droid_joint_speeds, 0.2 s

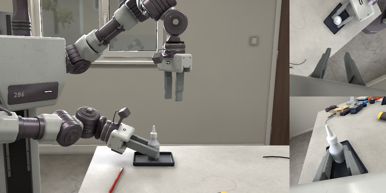R joints 69 15 -100 107 10 -59 -104, 579 146 27, 77 54 -34, 57 -82 0, 31. L joints 131 22 -132 81 -72 40 -142, 566 231 168, 0 0 -100, -97 23 0, 40. Torso joints 540. Camera 1069 -436 311, -67 72 -16, 73 68 1

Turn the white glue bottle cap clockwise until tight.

[0.00, 0.00, 0.00, 0.00, 0.00, 0.00, 0.00, 0.47, 0.00, 0.00, 0.00, 0.00, 0.00, 0.00, 0.00, 0.62, 0.000]
